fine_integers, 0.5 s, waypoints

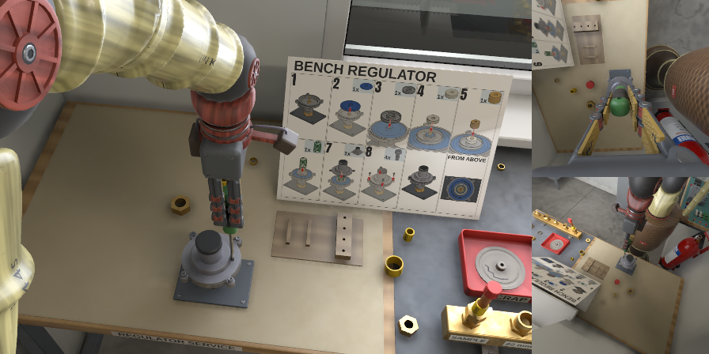R 440 -97 260, 0 1 -100, -100 6 0, 31. Camera -37 -179 950, 61 4 -79, 7 -100 1
44048,-9655,25990,-21499,22835,48,3078

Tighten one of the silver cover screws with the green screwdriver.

44769,-10432,27496,-24163,19930,-48,2131
